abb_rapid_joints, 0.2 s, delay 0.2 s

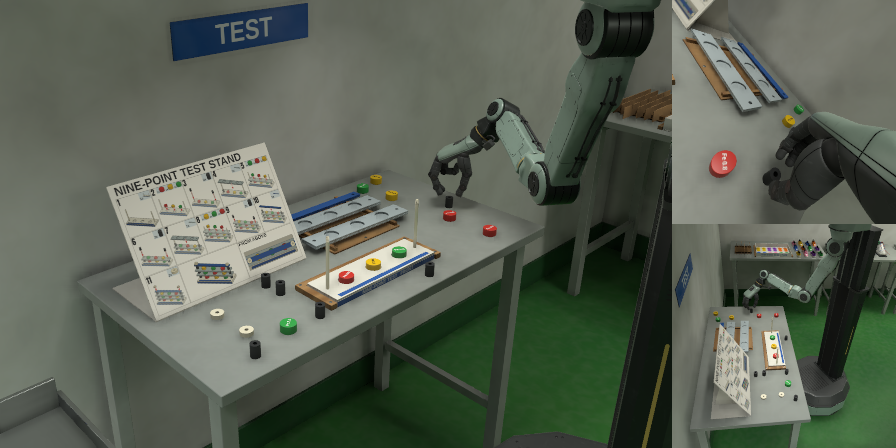R joints 58 17 90 31 -86 -54, 460 -398 53, 0 0 -100, 100 -1 0, 33, tips 19 30 149, 31 83 150, 8 82 150, -13 48 80. Torso joints 705. Base. Camera 25 1521 863, 34 -84 -43, -93 -38 0
MoveAbsJ [58.3,16.5,90.3,30.8,-85.6,-54.2], vmax, fine, tool0;
g_MoveTo 33.3;
Set_thumb [19.4,30.0,148.9];
Set_index [30.9,82.5,150.0];
Set_middle [7.8,82.3,149.9];
Set_ring [-13.3,48.4,79.8];
Set_torso [705.0];
Set_base [0.0,0.0,0.0];

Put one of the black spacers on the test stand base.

MoveAbsJ [58.4,16.0,87.7,30.9,-82.9,-55.8], vmax, fine, tool0;
g_MoveTo 22.8;
Set_thumb [19.9,36.2,147.4];
Set_index [30.4,79.3,149.6];
Set_middle [7.8,79.2,149.4];
Set_ring [-13.3,48.4,78.3];
